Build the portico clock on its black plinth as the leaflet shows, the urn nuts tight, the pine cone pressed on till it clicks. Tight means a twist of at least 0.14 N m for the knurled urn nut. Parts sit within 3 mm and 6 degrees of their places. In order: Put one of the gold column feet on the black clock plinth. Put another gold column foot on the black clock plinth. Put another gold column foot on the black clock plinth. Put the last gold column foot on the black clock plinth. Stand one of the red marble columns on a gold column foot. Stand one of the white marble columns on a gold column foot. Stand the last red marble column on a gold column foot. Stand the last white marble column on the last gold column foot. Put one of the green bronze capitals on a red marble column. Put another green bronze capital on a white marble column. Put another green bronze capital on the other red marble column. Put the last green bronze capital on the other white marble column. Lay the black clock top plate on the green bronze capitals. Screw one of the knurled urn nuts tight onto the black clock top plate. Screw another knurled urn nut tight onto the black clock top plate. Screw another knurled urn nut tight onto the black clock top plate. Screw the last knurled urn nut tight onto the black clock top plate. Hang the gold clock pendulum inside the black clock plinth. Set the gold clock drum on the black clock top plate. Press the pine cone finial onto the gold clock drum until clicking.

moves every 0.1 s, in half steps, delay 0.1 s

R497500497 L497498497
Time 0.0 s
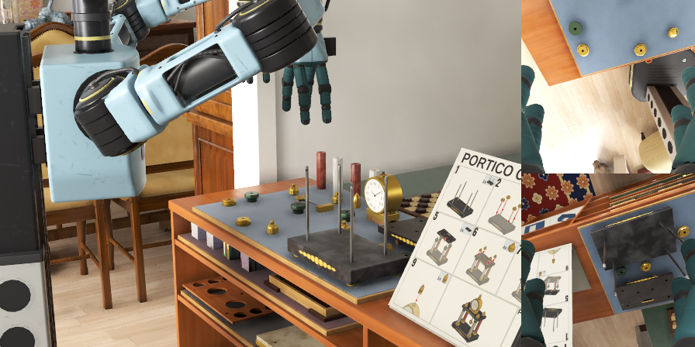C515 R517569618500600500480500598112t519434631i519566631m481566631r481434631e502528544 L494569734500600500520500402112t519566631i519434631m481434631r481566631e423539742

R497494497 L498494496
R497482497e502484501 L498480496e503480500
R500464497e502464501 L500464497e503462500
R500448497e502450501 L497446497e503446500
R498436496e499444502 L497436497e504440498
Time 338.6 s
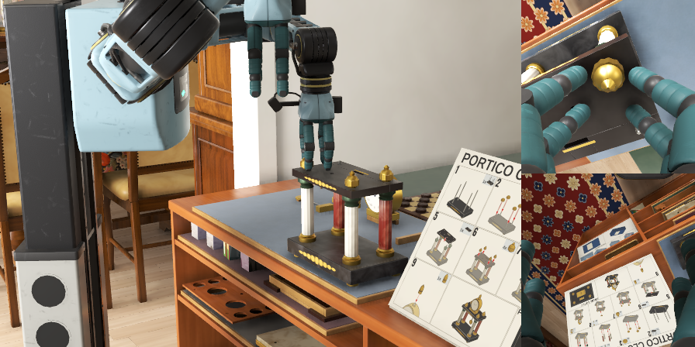C515 R500546555500600500502500600112t519434631i519566631m481566631r481434631e470521491 L524600653500600500495500600032t518524631i519476631m481476631r481524631e499538725

Lt501494500i500506500m500505500r500495500
Li500510500
Lt500494500i500505500m500505500
Lm500506500r500495500
Lt500499499i500499500r500495500
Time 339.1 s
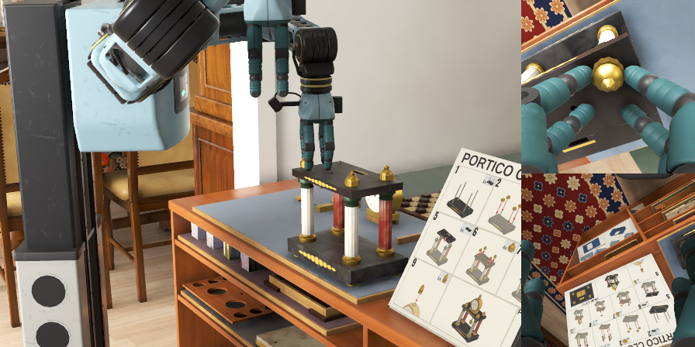C515 R500546555500600500502500600112t519434631i519566631m481566631r481434631e470521491 L524600653500600500495500600023t519519632i519481631m481481631r481519631e499538725

Lt500498499i500502500m500501500r500498500
Lt500486495i500520493m500517493r500484494
Lt500476489i500535482m500531482r500471483
L498500499500506500500t500472485i500540475m500535476r500466477
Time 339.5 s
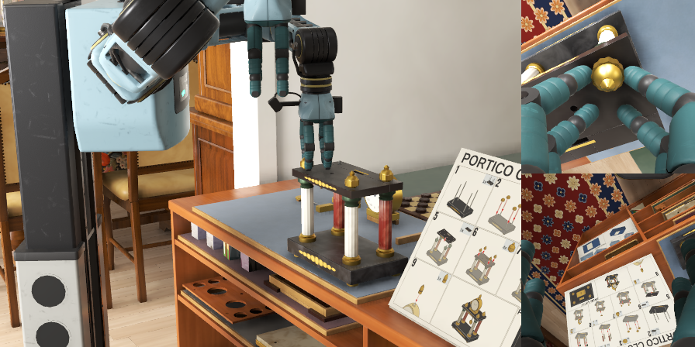C515 R501546555500600500502500600112t519434631i519566631m481566631r481434631e470521491 L524600653500600500495500600020t519518631i519482631m481490629r481510629e499538725

L497498494500532500500t500475488i500535479m500521486r500479486
L495498488500564500500t500479490i500532482m500517489r500483490
L492498485500596500500t500480491i500530484m500516491r500485491
L490498481500618500500t500481492i500529485m500514492r500486492
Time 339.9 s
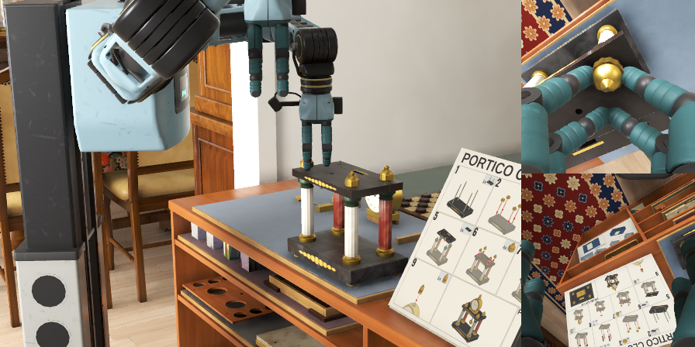C515 R501546555500600500502500600112t519434631i519566631m481566631r481434631e470521491 L524600652500600500520500598018t518517630i519483631m481496626r481506626e500538724

L486498483500628500500i500528485e511494488
L483498484500632500500t500482492i500528486m500513492r500487493e510492490
L479498489500632500500i500527486e507494492
L477498492500632500500e503500499
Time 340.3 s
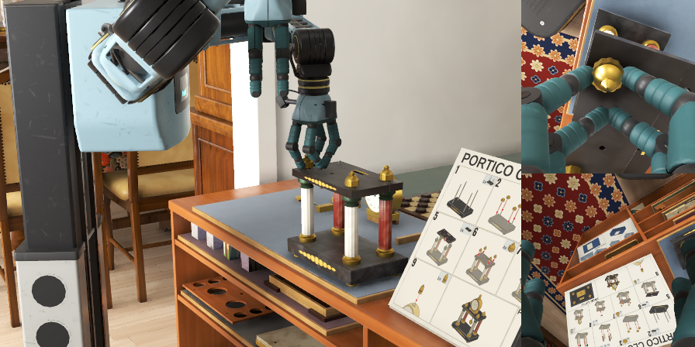C515 R501547555500600500502500600112t519434631i519566631m481566631r481434631e470521491 L522600649500600500583500556018t518517630i519482631m481495627r481506627e502537722

L477498497500632500500t500483493i500527487m500512493r500488493e498498504
L477498501500632500500e497498501
L477498506500632500500m500513493e493498510
L477498508500632500500e489500512
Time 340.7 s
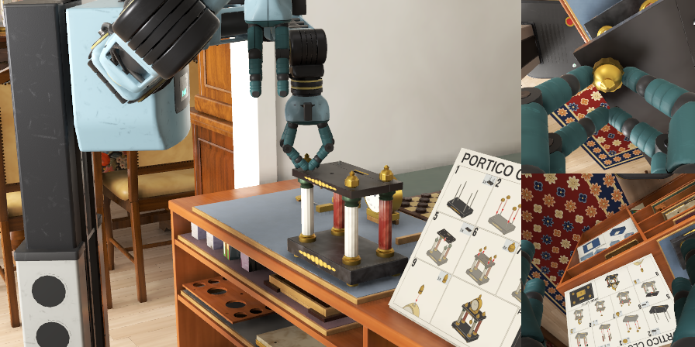C515 R500547555500600500502500600112t519434631i519566631m481566631r481434631e470521491 L519600648500600500597500478018t518517630i519482631m481495627r481506627e501537723

L479498514500632500500e486498513
L484498517500632500500e484498517
L487498520500632500500e482498513
L490498522500634500500e482498513
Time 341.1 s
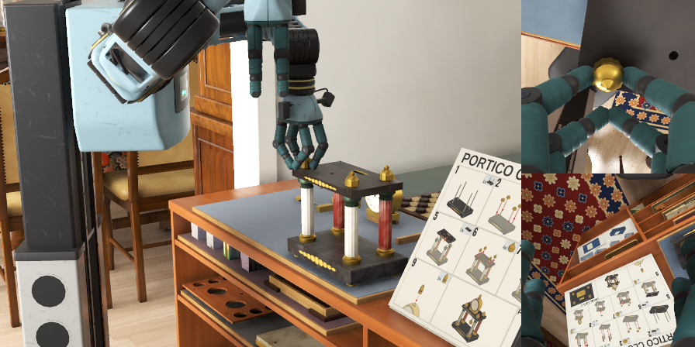C515 R501546555500600500502500600112t519434631i519566631m481566631r481434631e470521491 L516600651500600500551500414018t518517631i519482631m481495627r481506627e498537725

L495498522500634500500e482500513
L499498522500632500500e482498517
L505498521500632500500e484500512
L507498520501632498500e485500510
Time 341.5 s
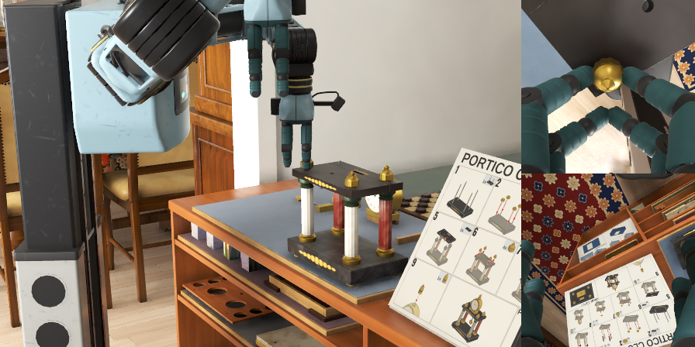C515 R501546555500600500502500600112t519434631i519566631m481566631r481434631e470521491 L515600654499600500472500404018t518517631i519483631m481495627r481506627e495537728

L511498517501632498500e488498509
L515498515500632500500e492498507
L518498510500632500500e498498504
L519498506500632500500e501498498
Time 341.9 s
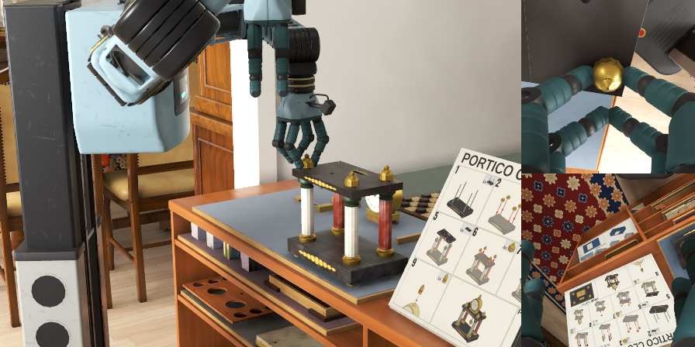C515 R501546555500600500502500600112t519434631i519566631m481566631r481434631e470521491 L517600657499600500411500455018t518517631i519483631m481495627r481506627e494537729

L520498502500634500500e507496495
L520498497500634500500e510500494
L520498493500634500500e512496491
L516500491498630499500e513496489
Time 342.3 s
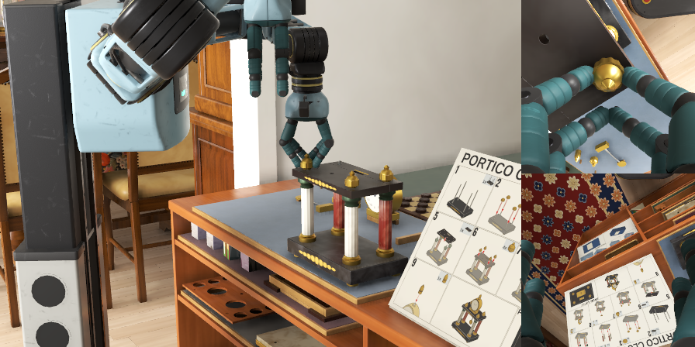C515 R501546555500600500502500600112t519434631i519566631m481566631r481434631e470521491 L521600657500600501406499535018t518517631i519483631m481495627r481506627e495536728

L513498489500618500500
L509498487500600500500
L505498491500566500500
hold
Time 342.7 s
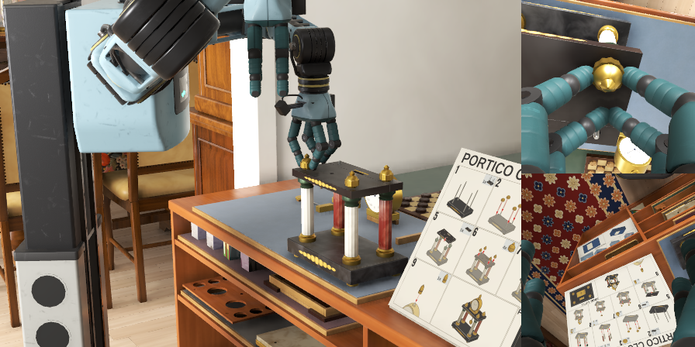C515 R501546555500600500502500600112t519434631i519566631m481566631r481434631e470521491 L524600655500600500450499587018t518517631i519483631m481495627r481506627e497536726

hold
hold
hold
L497498501500496500500t500487495i500521490m500509495r500491495
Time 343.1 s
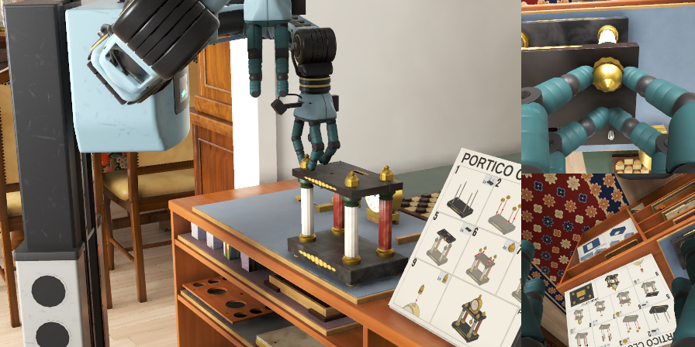C515 R500546555500600500502500600112t519434631i519566631m481566631r481434631e470521491 L524600655500600500457500590018t518517631i519483631m481495627r481506627e497536726

L497498501500488500500t500496499i500507498m500503499r500497499
L494498506500462500500t500501500i500499500m500499500r500501500
L491498509500432500500t500503500i500497500m500497500r500503500
L487500511500402500500t500505500i500495500m500495500r500505500
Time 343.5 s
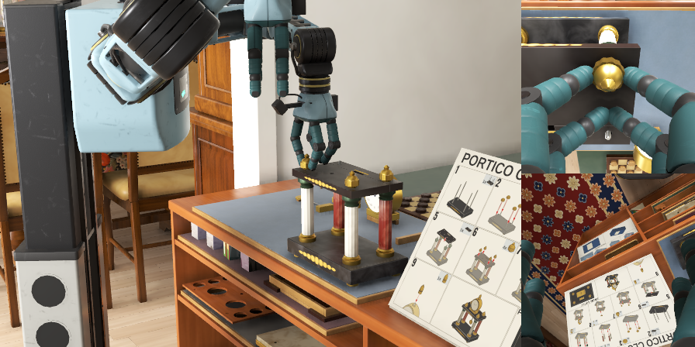C515 R501546555500600500502500600112t519434631i519566631m481566631r481434631e470521491 L524600656500600500445500584021t518519631i519481631m481494627r481508627e497536727

L483500511500384500500t500507500i500493500m500488502r500511502e487498511
L479500509500374500500t500504500i500496500m500486503r500512503e487500511
L477498508500370500500m500488503r500511503e486498509
L478500504500368500500m500492502r500507502e492502507
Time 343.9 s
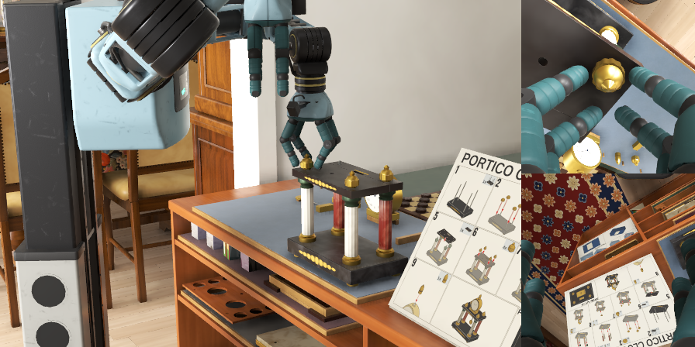C515 R501546555500600500502500600112t519434631i519566631m481566631r481434631e470521491 L521600657500600500404500528033t518525631i519476631m481483629r481518629e494536729

L478498499500368500500r500505501e495502502
L479498493500368500500m500497501r500503501
L478500490500368500500
L483498486500368500500
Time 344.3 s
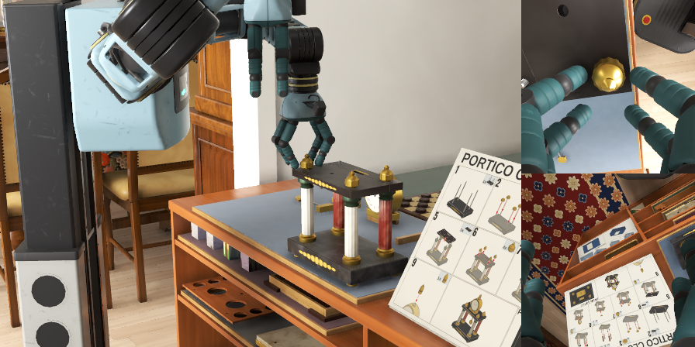C515 R500547555500600500502500600112t519434631i519566631m481566631r481434631e470521491 L517600657500600500414500449033t518525631i519476631m481477631r481523631e494537729

L485500485500368500500e513498489
L490500481500368500500e516496491
L493500480500368500500e518500487
Re497496501 L497500480500368500500e519500485
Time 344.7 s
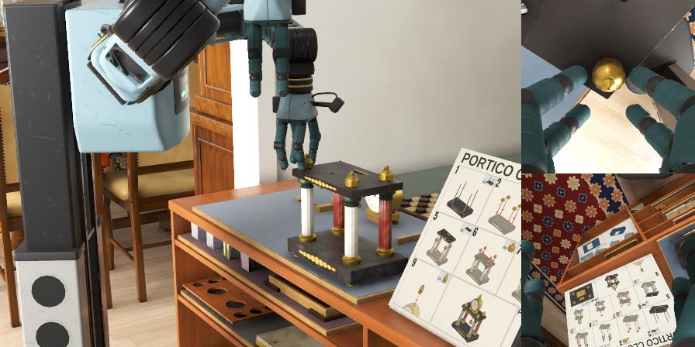C515 R501546555500600500502500600112t519434631i519566631m481566631r481434631e470521491 L515600654500600500478500403033t518525631i519476631m481476631r481524631e496537727

L500500479500368500500e519500485
L506498481500368500500
L510498482500368500500
L512500486500368500500
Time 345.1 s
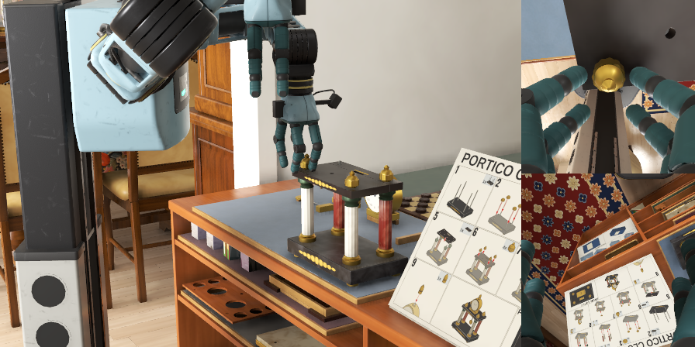C515 R500546555500600500502500600112t519434631i519566631m481566631r481434631e470521491 L516600650499600500556500417033t518525631i519476631m481476631r481524631e500537724

L516500488501370498500
L517500493501368498500e511498492
Re504504500 L518498496500368500500e508496493
L518500501498368499500e503500499
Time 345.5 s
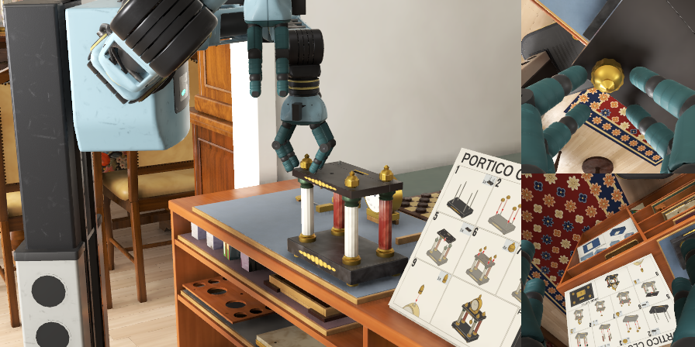C515 R501546555500600500502500600112t519434631i519566631m481566631r481434631e470520491 L519600648500600500599500483033t518525631i519476631m481476631r481524631e502537722

L518500505500370500500e500500500
L518498510500370500500
L516498513500368500500
L512498516500368500500
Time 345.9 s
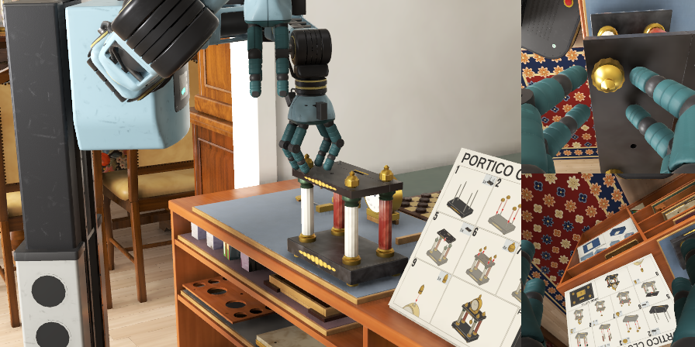C515 R501547555500600500502500600112t519434631i519566631m481566631r481434631e470521491 L523600649500600500580500560033t518525631i519476631m481476631r481524631e501537723

L508500518500370500500
L504500518500382500500
Re502502501 L502500517501400498500e491496509
L499500511501436498500
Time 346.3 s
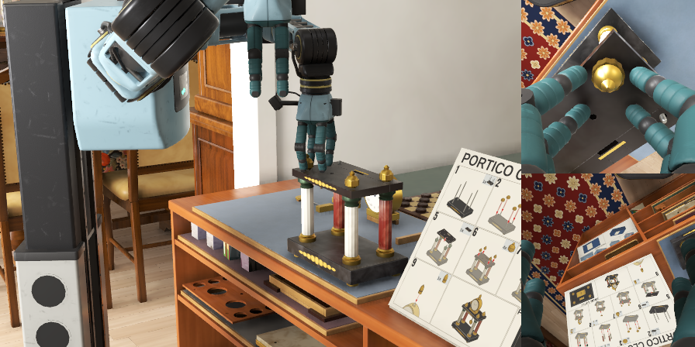C515 R500546555500600500502500600112t519434631i519566631m481566631r481434631e470521491 L524600652500600500516500599033t518525631i519476631m481476631r481524631e499538725

hold
L497498501500490500500
hold
hold
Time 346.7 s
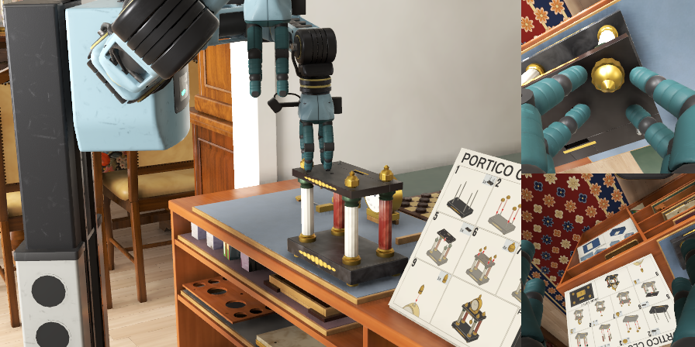C515 R500546555500600500502500600112t519434631i519566631m481566631r481434631e470521491 L524600653500600500495500600033t518525631i519476631m481476631r481524631e499538725

Lt500495500i500505500m500505500r500495500
Lt500490500
Lt500495500i500505500r500495500
Lt500495500i500505500m500505500r500495500
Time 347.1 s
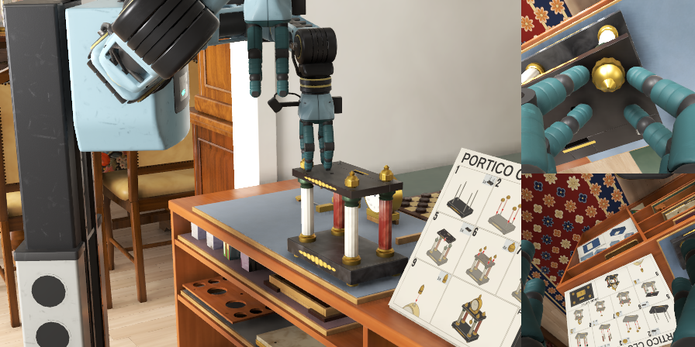C515 R500546555500600500502500600112t519434631i519566631m481566631r481434631e470521491 L524600653500600500495500600023t518519631i519479631m481480631r481520631e499538725

Lt500501500i500505500m500505500r500495500
Lt500494498i500509497m500507498r500493498
Lt500483493i500525488m500523489r500477489
Lt500473486i500537477m500534478r500466478
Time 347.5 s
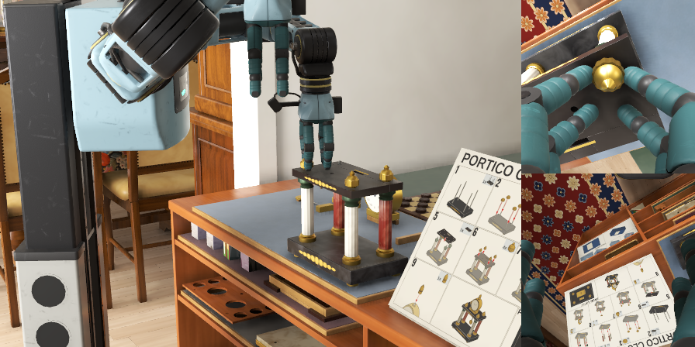C515 R500546555500600500502500600112t519434631i519566631m481566631r481434631e470521491 L524600653500600500495500600020t518518631i519482631m481486630r481514630e499538725

L498500499500506500500t500475487m500528482r500472482
L498498495500532500500t500476488i500534480m500521487r500479487
L497498489500564500500t500478490i500533482m500519489r500481489
L494498485500596500500i500532482m500518489r500482489
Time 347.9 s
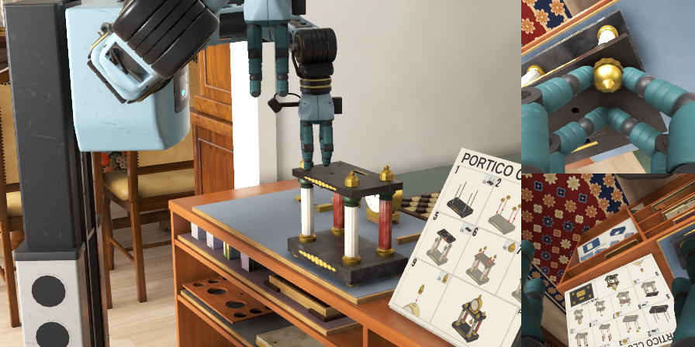C515 R500546555500600500502500600112t519434631i519566631m481566631r481434631e470521491 L524600653500600500506500600017t518516630i519483631m481495626r481505626e500538724

L491498484500618500500i500532483m500518490r500482490
L486498483500628500500t500479491i500531484m500517490r500483490
L483498484500632500500t500480491i500530484e509494491
L480498487500632500500t500480492i500530485m500516491r500484491e507494495
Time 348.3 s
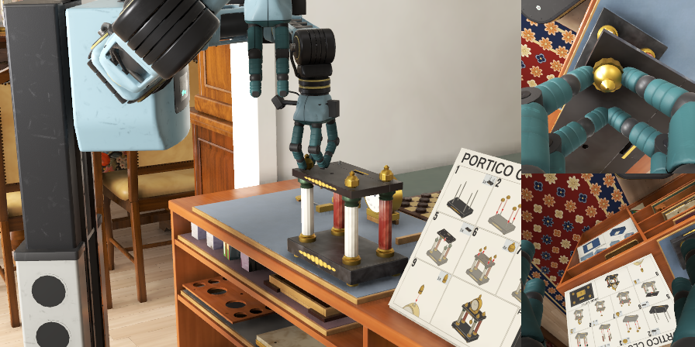C515 R501546555500600500502500600112t519434631i519566631m481566631r481434631e470521491 L523600650500600500570500571017t518516630i519483631m481495627r481505627e501538723

L477498492500632500500t500481492i500529485m500515491r500485491e504492493
L477498497500632500500i500528486m500515492r500485492e500498500
L477498501500632500500m500514492r500486492e495496504
L477500506500632500500t500482493i500527487m500513493r500486493
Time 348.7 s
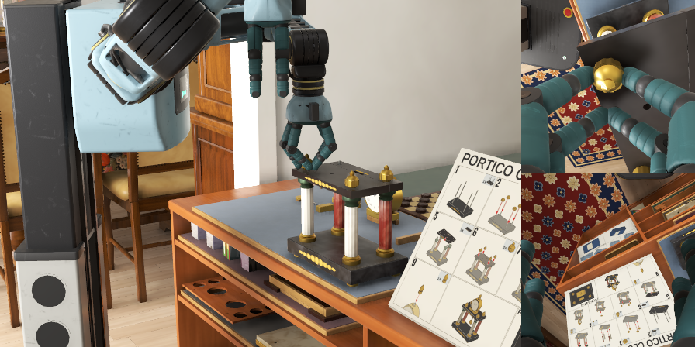C515 R501546555500600500502500600112t519434631i519566631m481566631r481434631e470521491 L520600648500600500600500498017t518516630i519483631m481495627r481505627e501537723

L477500508500632500500r500487493
L480498512500632500500i500526487
L484498517500632500500t500483493i500525488m500512493r500488493
L487500520500632500500
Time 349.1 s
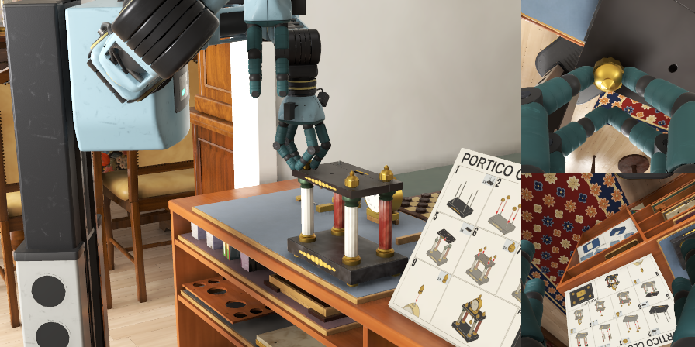C515 R501546555500600500502500600112t519434631i519566631m481566631r481434631e470521491 L516600650500600500567500426017t518516630i519483631m481495627r481506627e499537725

L491500520501632498500m500511494r500488494e482494517
L495500522501632498500r500489494
L499498522500634500500
L505498521500634500500t500484494i500524489
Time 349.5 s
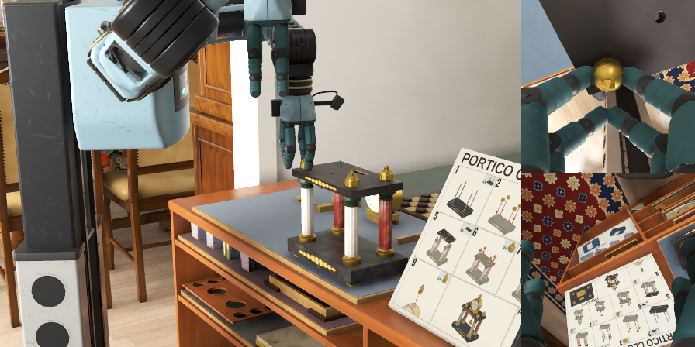C515 R500546555500600500502500600112t519434631i519566631m481566631r481434631e470520491 L515600653500600500492500400018t518516630i519483631m481495627r481506627e496537727

L507498520500632500500
L511500517500632500500
Re501500503 L515500515500632500500e494494503
L518500510500632500500
